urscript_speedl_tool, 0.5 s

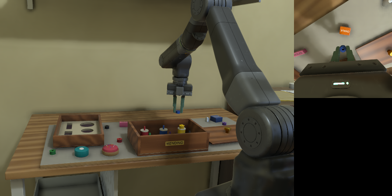R 154 326 1215, 0 100 1, 100 0 -10, 20. Base. Camera 421, 1 22 98, 100 -4 0

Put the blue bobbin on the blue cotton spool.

speedl(in_tool([-0.230, -0.076, -0.022, 0.00, 0.00, 0.00]), a=5)
rq_move(232)
set_base([0.000, 0.000, 0.000])
